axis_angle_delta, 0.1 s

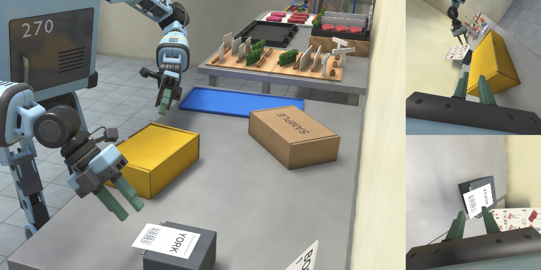R 683 -224 127, 60 28 -75, 68 32 66, 36. L 350 178 125, 64 -75 -17, -32 -6 -94, 22. Base. Camera 1294 -691 659, -60 67 -44, 73 68 2

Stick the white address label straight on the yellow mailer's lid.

right position: 1.8 0.4 -3.0
left position: 0.0 0.0 0.0
base: 0.0 0.0 0.0
